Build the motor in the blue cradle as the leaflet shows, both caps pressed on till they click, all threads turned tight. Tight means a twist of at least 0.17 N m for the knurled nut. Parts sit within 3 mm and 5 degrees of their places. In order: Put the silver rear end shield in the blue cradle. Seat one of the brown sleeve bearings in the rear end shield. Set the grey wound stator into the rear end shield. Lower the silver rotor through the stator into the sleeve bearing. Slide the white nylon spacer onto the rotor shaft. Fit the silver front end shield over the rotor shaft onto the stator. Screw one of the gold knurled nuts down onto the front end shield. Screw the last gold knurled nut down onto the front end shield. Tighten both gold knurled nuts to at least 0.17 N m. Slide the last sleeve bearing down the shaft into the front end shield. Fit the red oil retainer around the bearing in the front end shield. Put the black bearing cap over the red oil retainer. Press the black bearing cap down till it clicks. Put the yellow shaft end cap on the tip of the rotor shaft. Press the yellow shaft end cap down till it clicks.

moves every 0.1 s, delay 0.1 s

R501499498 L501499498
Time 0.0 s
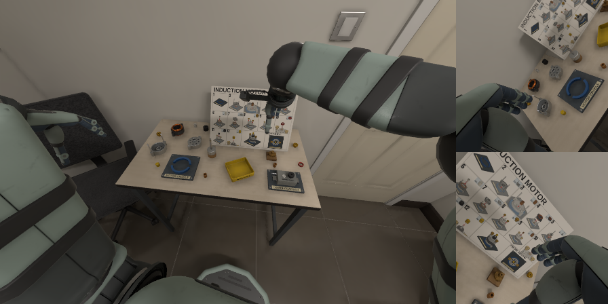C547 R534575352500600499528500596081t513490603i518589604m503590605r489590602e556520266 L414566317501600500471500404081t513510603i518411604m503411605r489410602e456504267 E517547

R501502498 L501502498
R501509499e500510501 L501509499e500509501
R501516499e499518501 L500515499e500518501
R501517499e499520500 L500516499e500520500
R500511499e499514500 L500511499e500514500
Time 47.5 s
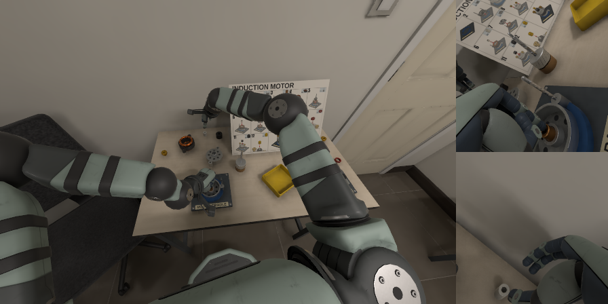C550 R472620391474597498489500599032t513517604i520562605m505561605r492534556e532552317 L486629315507599514460515409000t517464568i515461604m505463563r492466556e417545280 E484551

hold
L497511496
L497512496498500502500i499498501
Li499497501
hold
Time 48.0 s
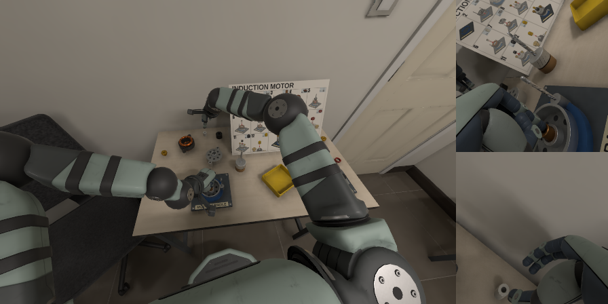C550 R472620391474597498489500599032t513517604i520562605m505561605r492534556e532552317 L486629315506599514461515409000t517463568i515460604m505463563r492466556e417545281 E484551

hold
L496513496
L496515496
Li499497501
hold
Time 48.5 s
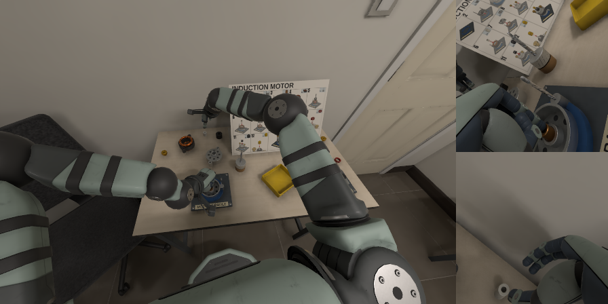C550 R472620391474597498489500599032t513517604i520562605m505561605r492534556e532553318 L486629315506599514461515409000t517463568i514460604m505463563r492466556e417545281 E484551

hold
L495516496
L495517496
hold
hold
L495519495
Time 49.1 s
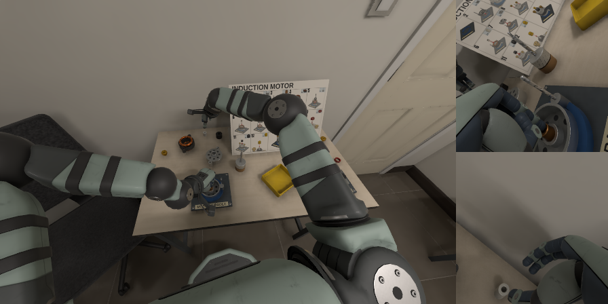C550 R472620391474597498489500599032t513517604i520562605m505561605r492534556e531553318 L486629316507599514461516409000t517463568i515460604m505463563r492466556e416545281 E484551

L494520495497500503500
hold
hold
L494522495
L494523494496501503500
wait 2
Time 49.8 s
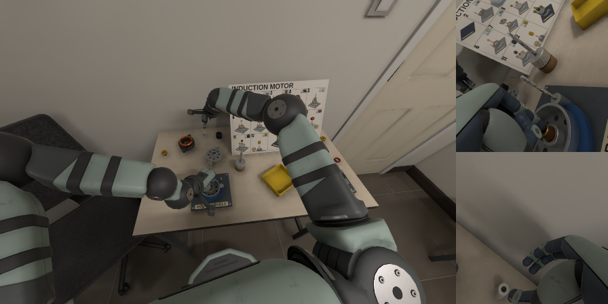C550 R472620392474597498489500599032t513517604i520562605m505561605r492534556e531553318 L486629316506599514460516410000t517463568i515460604m505463563r492466556e416545281 E484551

L499500501500500500500
Li499496501
L500502501
Li500501500
Li500501500
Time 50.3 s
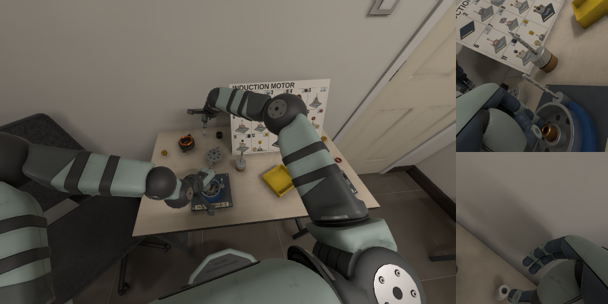C551 R472620391475597497489500599032t513517604i520562605m505561605r492534556e532552316 L486629315507599514460516409000t517463568i514457605m505463563r492466556e417544279 E484551

L501497497i500502499
L501492498
L501487499i501504499
L500486499i500501500
L500489499i500499500
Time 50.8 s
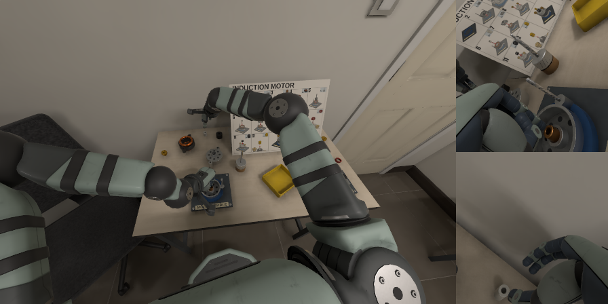C551 R472620391474597498489500599032t513517604i520562605m505561605r492534556e532552317 L486625315506599514460515410000t517463568i515461604m505463563r492466556e417541278 E484551

hold
L500498500
hold
hold
L501489498
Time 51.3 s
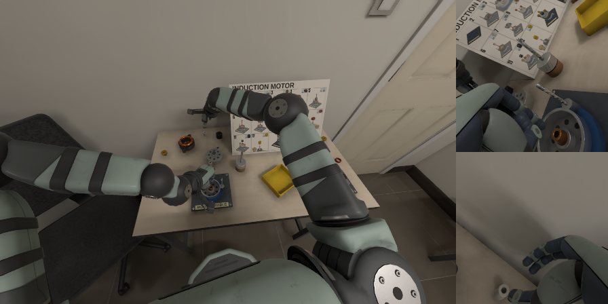C551 R472620391474597498489500599032t513517604i520562605m505561605r492534556e532552317 L486623315506599514460515410000t517463568i515460604m505463563r492466556e417540277 E484551

L501478499
L501470499
L501469499e495485486
L500479499
hold
